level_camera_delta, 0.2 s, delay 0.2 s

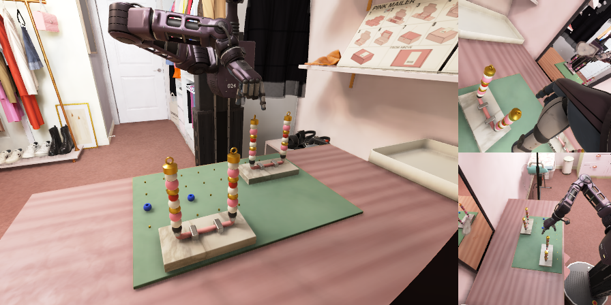R 61 127 621, 4 100 4, 71 0 -71, 57, tips 13 -8 104, 12 85 105, 6 37 57, -8 34 52, -18 33 46. Base. Camera 370, 0 41 91, 100 -1 0

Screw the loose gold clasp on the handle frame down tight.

R453479497509500491503t500497499i500503499m500500505r500500503l500499503 B500500500
